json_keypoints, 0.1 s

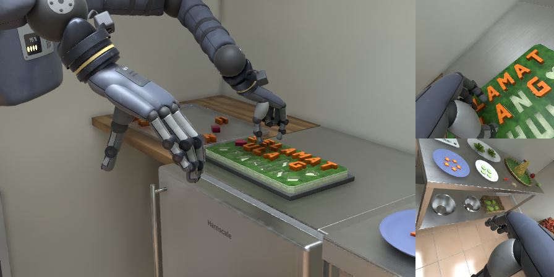R 473 -386 252, 0 0 -100, 100 0 0, 96, tips 15 -12 123, 21 106 124, 4 106 125, -13 107 122, -28 104 102. L 551 309 81, 1 0 -100, -74 -67 0, 26, tips 15 -19 125, 15 -75 126, 6 -44 73, -10 -41 62, -22 -39 59. Base. Camera 696 -1068 510, -20 93 -30, 98 21 -2
{"right": {"points": [472.8, -386.1, 371.7, 414.8, -386.1, 251.7, 530.8, -386.1, 251.8], "thumb": [14.9, -12.0, 123.1], "index": [21.1, 105.7, 124.2], "middle": [3.9, 106.3, 125.3], "ring": [-12.5, 106.7, 121.6], "little": [-28.2, 104.4, 102.2]}, "left": {"points": [550.1, 309.6, 201.0, 534.0, 293.8, 80.9, 567.9, 324.6, 81.0], "thumb": [14.6, -18.5, 124.7], "index": [15.3, -74.9, 125.6], "middle": [6.3, -43.8, 73.1], "ring": [-9.8, -40.8, 62.1], "little": [-21.8, -39.3, 58.6]}, "base": [0.0, 0.0, 0.000]}

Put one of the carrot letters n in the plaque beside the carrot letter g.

{"right": {"points": [472.8, -386.5, 371.7, 414.9, -386.4, 251.6, 530.9, -386.5, 251.7]}, "left": {"points": [511.9, 348.3, 201.8, 493.5, 333.0, 82.0, 528.9, 362.4, 81.7], "thumb": [14.7, -18.3, 124.7], "index": [15.2, -74.8, 125.7], "middle": [6.3, -43.9, 74.4], "ring": [-9.8, -40.8, 64.1], "little": [-21.5, -39.5, 59.0]}, "base": [-0.2, 0.1, 0.000]}
